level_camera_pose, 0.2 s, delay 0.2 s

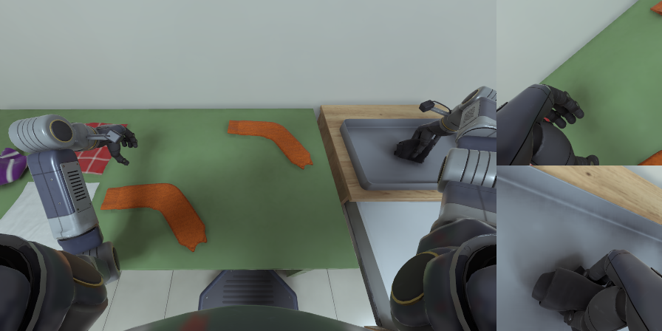R 606 559 437, -15 92 -37, 34 40 85, 12, tips 14 27 126, 21 55 127, 4 54 127, -13 52 122, -27 49 110. L -375 478 369, 0 100 0, 0 0 -100, 53, tips 15 -13 125, 21 -81 126, 4 -81 125, -13 -81 122, -27 -83 109. Base. Head 0 56. Camera 1411, 0 83 56, 100 0 0
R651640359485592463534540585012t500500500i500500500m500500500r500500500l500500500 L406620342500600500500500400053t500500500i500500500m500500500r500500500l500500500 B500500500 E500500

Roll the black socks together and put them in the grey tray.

R651640359485592463534540585000t501509499i500496499m499497498r500499500l500501500
